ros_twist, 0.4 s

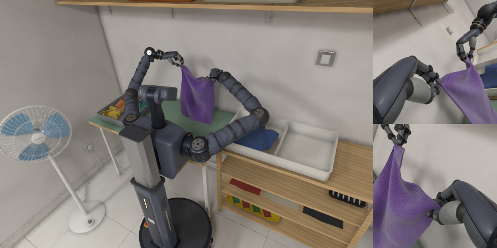R 591 -13 1167, 32 46 -83, 65 52 55, 0, tips 16 39 125, 22 53 126, 3 50 126, -13 47 122, -27 49 109. L 576 209 1244, 29 -51 -81, -40 70 -59, 0, tips 15 -43 122, 23 -55 125, 6 -50 123, -10 -43 56, -22 -42 51. Base. Camera -640 -687 1880, 64 48 -60, 54 -84 -9

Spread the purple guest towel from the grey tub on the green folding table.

right_twist: {linear: {x: -0.014, y: -0.040, z: 0.086}, angular: {x: -0.12, y: -0.12, z: -0.51}}
right_gripper: {position: 0.000}
right_thumb: {thumb_x: 0.000, thumb_y: 0.000, thumb_z: 0.000}
right_index: {index_x: 0.000, index_y: 0.000, index_z: 0.000}
right_middle: {middle_x: 0.000, middle_y: 0.000, middle_z: 0.000}
right_ring: {ring_x: 0.000, ring_y: 0.000, ring_z: 0.000}
right_little: {little_x: 0.000, little_y: 0.000, little_z: 0.000}
left_twist: {linear: {x: 0.010, y: 0.000, z: -0.010}, angular: {x: 0.00, y: 0.01, z: 0.15}}
left_gripper: {position: 0.000}
left_thumb: {thumb_x: 0.000, thumb_y: 0.000, thumb_z: 0.000}
left_index: {index_x: 0.000, index_y: 0.000, index_z: 0.000}
left_middle: {middle_x: 0.000, middle_y: 0.000, middle_z: 0.000}
left_ring: {ring_x: 0.000, ring_y: 0.000, ring_z: 0.000}
left_little: {little_x: 0.000, little_y: 0.000, little_z: 0.000}
cmd_vel: {linear: {x: 0.000, y: 0.000}, angular: {z: 0.000}}
